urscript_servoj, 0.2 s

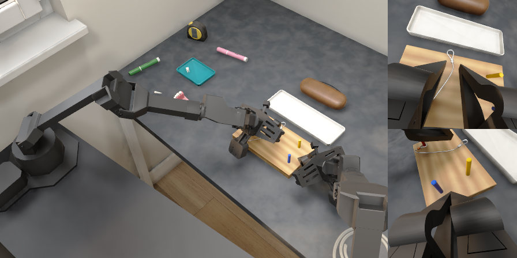R joints 28 39 98 85 30 62, 501 -122 38, 26 70 -67, 95 -33 3, 0. L joints 51 59 50 140 -43 65, 555 0 55, 67 -13 -74, -17 -99 2, 22. Camera -187 -449 1100, 44 47 -77, 63 -77 -11
servoj([0.4876, 0.6873, 1.7110, 1.4921, 0.5197, 1.0884]) # right
rq_move(255) # right
servoj([0.8900, 1.0277, 0.8796, 2.4458, -0.7492, 1.1277]) # left
rq_move(171) # left

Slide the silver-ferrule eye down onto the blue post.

servoj([0.4964, 0.7112, 1.6918, 1.4909, 0.5158, 1.0947]) # right
servoj([0.8757, 1.0849, 0.8049, 2.4782, -0.7402, 1.0637]) # left
rq_move(177) # left
